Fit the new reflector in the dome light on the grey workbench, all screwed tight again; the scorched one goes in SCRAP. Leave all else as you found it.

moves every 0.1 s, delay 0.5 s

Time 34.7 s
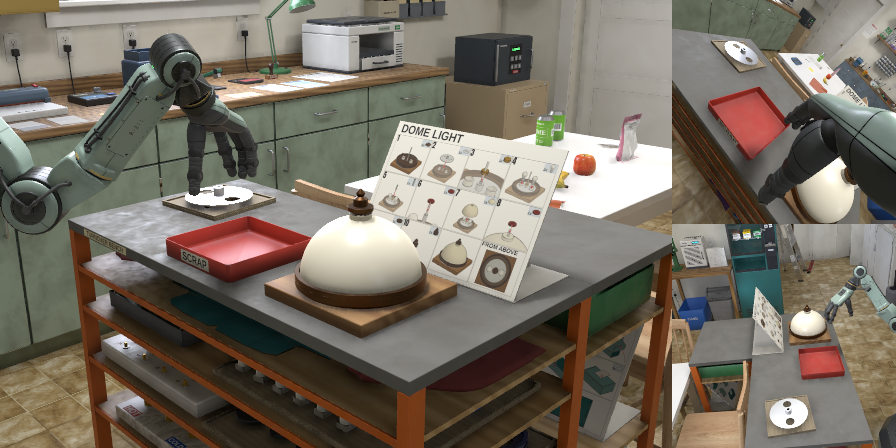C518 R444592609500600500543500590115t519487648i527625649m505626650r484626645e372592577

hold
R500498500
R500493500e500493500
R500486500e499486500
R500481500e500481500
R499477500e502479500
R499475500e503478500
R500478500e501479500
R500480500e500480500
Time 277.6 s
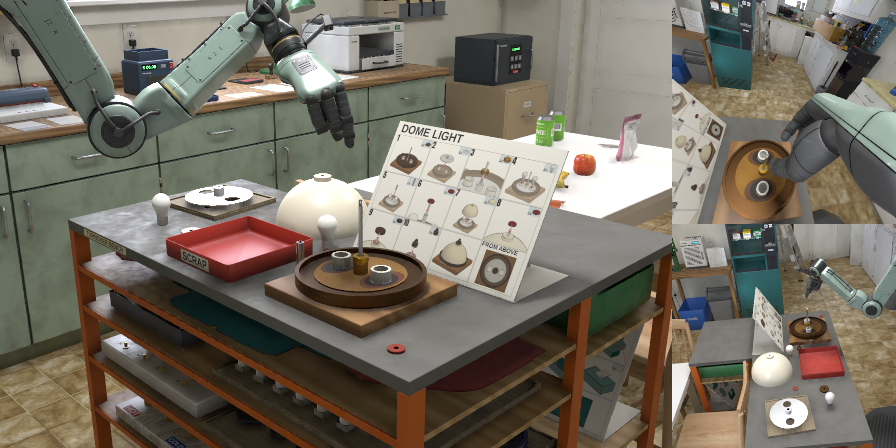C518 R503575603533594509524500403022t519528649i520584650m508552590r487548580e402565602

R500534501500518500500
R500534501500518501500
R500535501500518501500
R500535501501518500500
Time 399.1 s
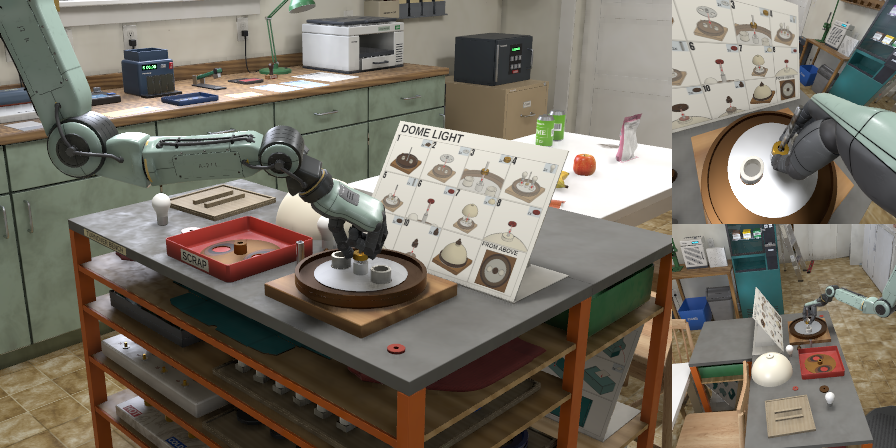C518 R511625598509594533596500473012t520535648i521577649m508554576r486550568e389571586

R499499501500525500500
R499500501500526500500
R499500502500528501500
R499500502500529501500
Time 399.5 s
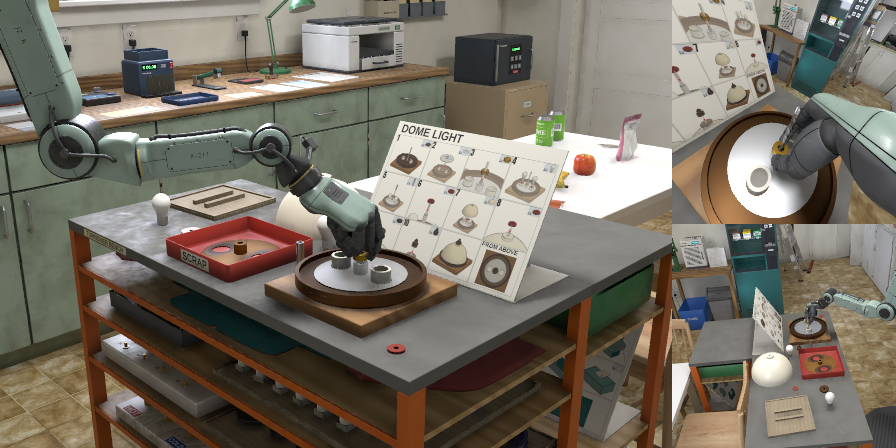C518 R511625598519594528583500444012t520535648i521577649m508554575r486552568e386572590

R499500502499530501500
R499500502499530501500
R500500502500530501500
R500500502500530501500
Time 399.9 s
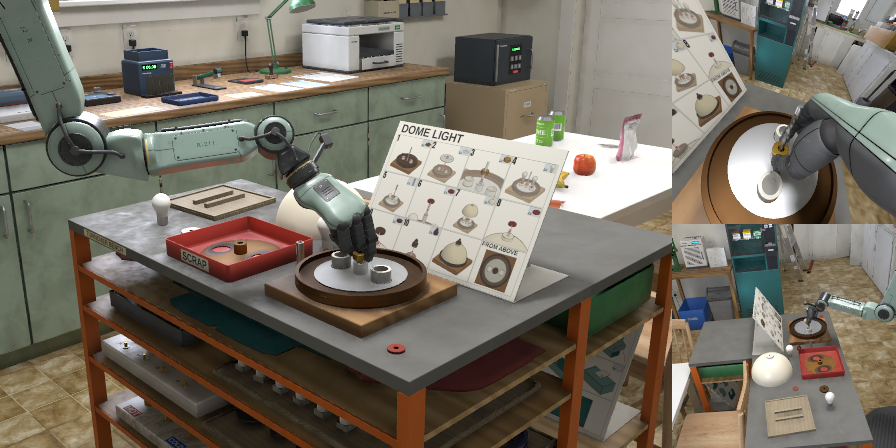C518 R510625599529594519555500416012t520535648i521576649m508554575r486552568e391570594

R500500502500530501500
R500500502501529501500
R501500501501526502500
R501500501501523502500
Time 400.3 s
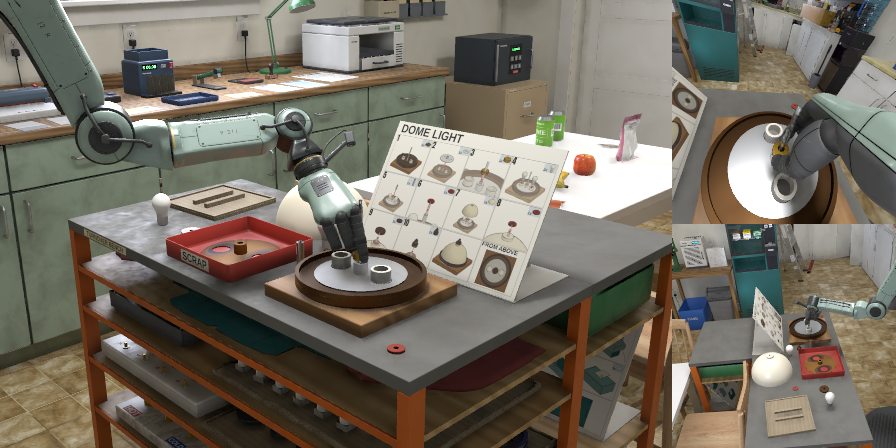C518 R510625599535594502506500400012t519534648i521576649m508554575r486552568e403565601

R500500501501518501500t502506499i501495499
R500499500500510501500t501500500i500499500
Rt500499500i500501500
hold
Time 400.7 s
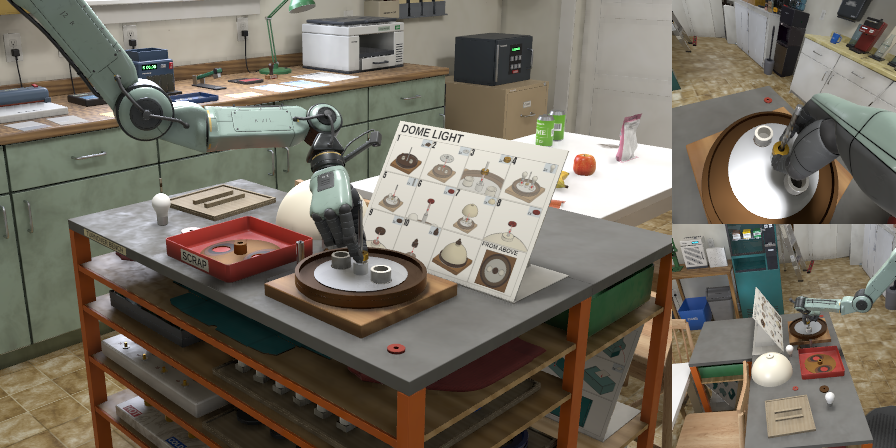C518 R510625599534593489468500405012t519535648i521577649m508554575r486552568e420555608

Rt501499500i500501500
R499501500501500501500t501499500i500501500
Rt501496500i499504500
Rt500496500
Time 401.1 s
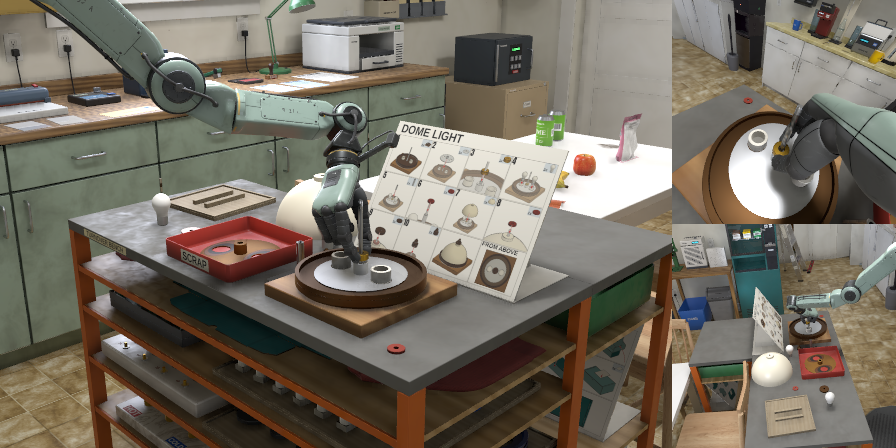C518 R510625599530593481448500415013t518534648i521578650m508554575r486552568e428547611

Rm500499502r500499502
Rt500498500i500502500m500499507r500498506
R500500499500499500500i500502500r500497508
R500500499500491500500i500502500m500500507r500498508
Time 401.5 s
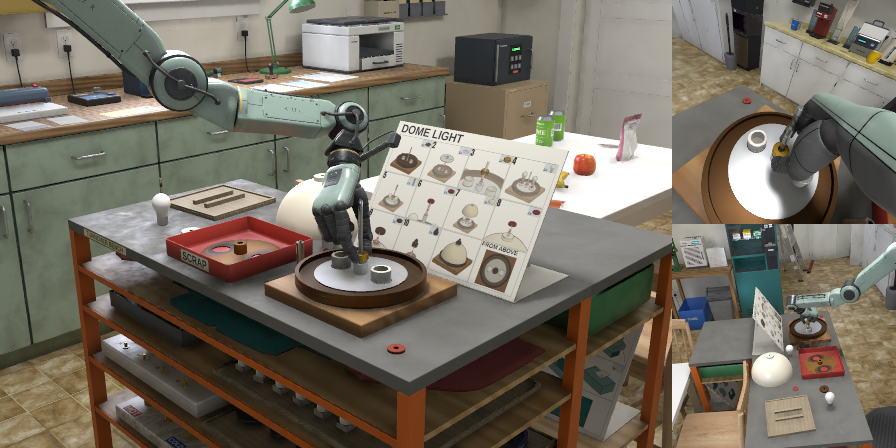C518 R510625599529594482448500415016t519532648i521579650m508554575r486552568e429547611

R499500499500483500500m500501505r500499506
R498499499500479500500m500501504
R499499498500475500500m500500503r500500502
R499500497500472499500m500500503
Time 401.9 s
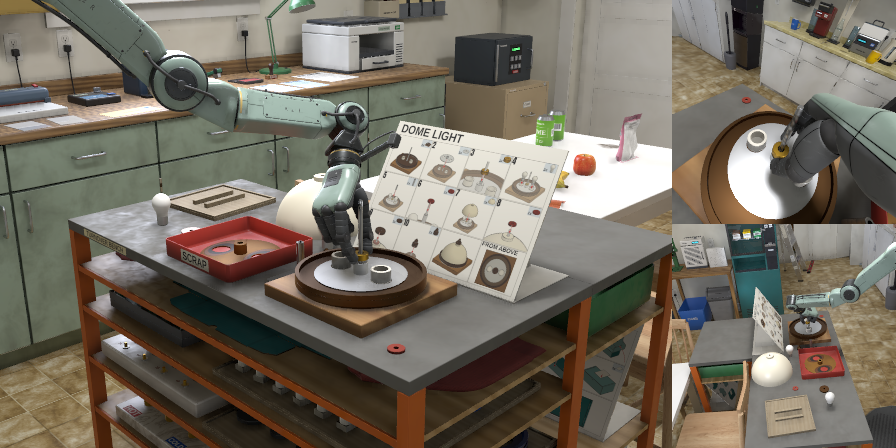C518 R510625599529594482448500414021t519528648i520583650m508553581r486550573e428547611

R500501497500471499500r500500501
R500501498500470499500m500500502
R501500497500470499500
R501500497500470499500m500499501
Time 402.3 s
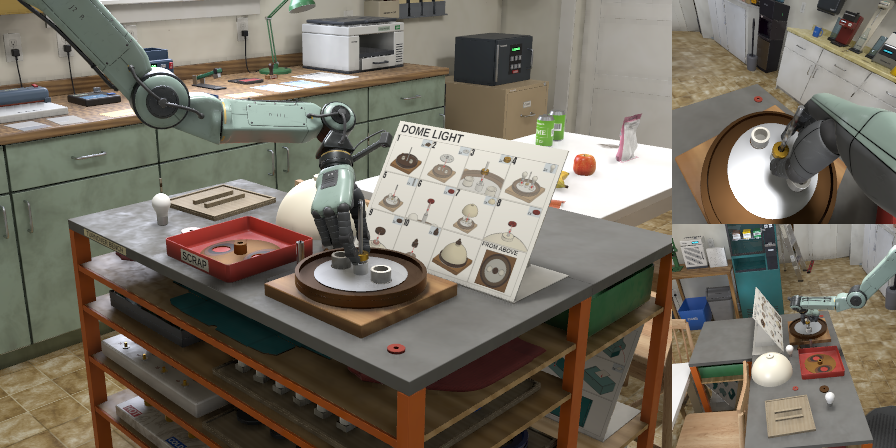C518 R510624599532594493478500403022t519528648i520585650m508554586r486549579e414559606

R501500498500470499500m500499501
R501500498500471499500
R501500498501472499500
R502500498501473499500
